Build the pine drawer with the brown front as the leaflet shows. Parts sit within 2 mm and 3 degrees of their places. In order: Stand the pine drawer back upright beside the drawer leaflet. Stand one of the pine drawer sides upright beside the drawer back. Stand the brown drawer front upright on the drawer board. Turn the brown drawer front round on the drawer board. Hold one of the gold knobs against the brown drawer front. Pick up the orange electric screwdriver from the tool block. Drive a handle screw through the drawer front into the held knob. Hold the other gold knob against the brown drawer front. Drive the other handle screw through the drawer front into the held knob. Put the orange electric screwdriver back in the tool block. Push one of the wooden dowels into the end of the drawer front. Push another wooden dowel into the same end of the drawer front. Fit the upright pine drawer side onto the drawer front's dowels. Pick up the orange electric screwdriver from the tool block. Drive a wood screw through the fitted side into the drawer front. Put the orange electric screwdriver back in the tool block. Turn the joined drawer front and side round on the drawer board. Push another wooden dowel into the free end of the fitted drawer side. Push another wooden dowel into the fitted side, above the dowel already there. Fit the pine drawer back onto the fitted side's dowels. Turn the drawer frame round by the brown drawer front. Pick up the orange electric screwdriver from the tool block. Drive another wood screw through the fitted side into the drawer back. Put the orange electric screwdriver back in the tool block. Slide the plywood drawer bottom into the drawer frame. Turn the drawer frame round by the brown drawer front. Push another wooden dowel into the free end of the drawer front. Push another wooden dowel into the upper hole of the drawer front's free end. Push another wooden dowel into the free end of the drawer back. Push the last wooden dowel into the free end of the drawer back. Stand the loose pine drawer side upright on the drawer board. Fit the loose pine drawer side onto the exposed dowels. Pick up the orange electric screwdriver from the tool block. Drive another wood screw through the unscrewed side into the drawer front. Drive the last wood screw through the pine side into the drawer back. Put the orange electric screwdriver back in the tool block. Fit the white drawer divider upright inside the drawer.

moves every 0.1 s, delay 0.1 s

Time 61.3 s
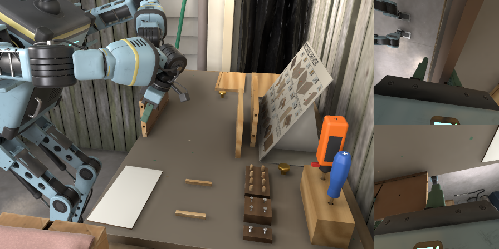C527 R466615472459590510482503402000e424556427 L469615520500600500598500480042e461540593

L500500500500500500460
L500500500500500500460
hold
hold
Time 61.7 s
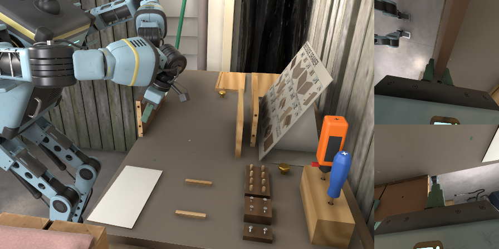C527 R466615472459590510482503402000e424556427 L469615520500600500598500480015e461540593

hold
L500499500
L501489501500502500500
L504480501500505500500
L508482501500508500500
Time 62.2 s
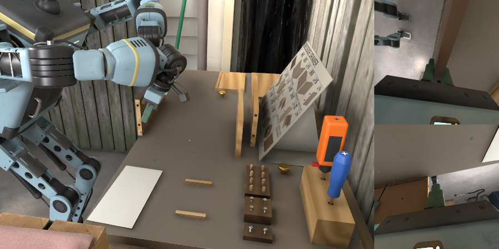C527 R466615472458590510482503402000e424556427 L470613520500600500598500478015e460540594

L510491502500512500500
L512497502500514500500e501502501
L512498502500514500500e501502500
L511498502500514500500e501503501
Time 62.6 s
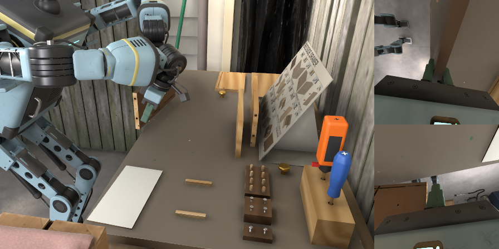C527 R466614472459590510482503402000e424555427 L474609521500600500592500461015e461540595

L511498502499514500500e501503503
L512499503500513500500
L512499503500513500500
L512499503500514500500
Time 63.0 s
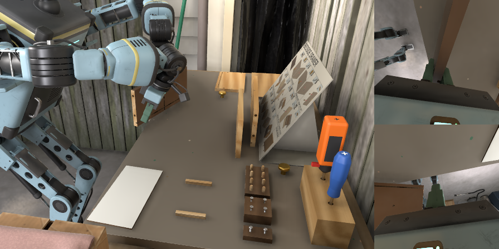C527 R466615472459590510482503402000e424555427 L479609522500600500582501442015e461541595

L512498503500514499500
L512499503500514499500
L511499502500514500500
L512499502500514500500
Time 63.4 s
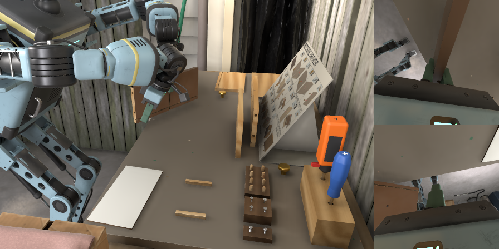C527 R466615472459590510482503402000e424555427 L484609523500600500567500426015e462544596

L512498502500514500500e500501499
L511499503500514500500e500500499
L511499503500514500500
L512499503500514500500
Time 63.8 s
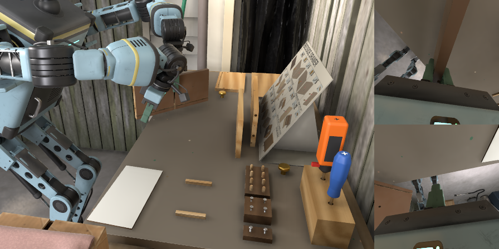C527 R466615472459590510482503402000e424555427 L489609524500600500550500413015e462545595

L512498502500513500500
L512499502500513500500
L511498502500514499500
L511498503500514499500
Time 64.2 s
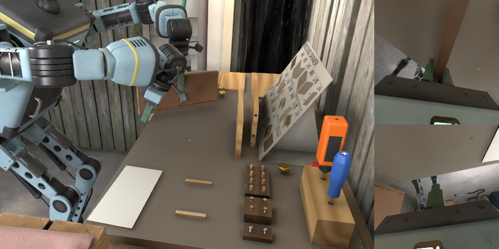C527 R466615472459590510482503402000e424555427 L495609525500600501531501405015e463548595

L512499503500514500500
L512499503500514500500
L512499502500514500500e500502496
L511498502500514500500e499500497
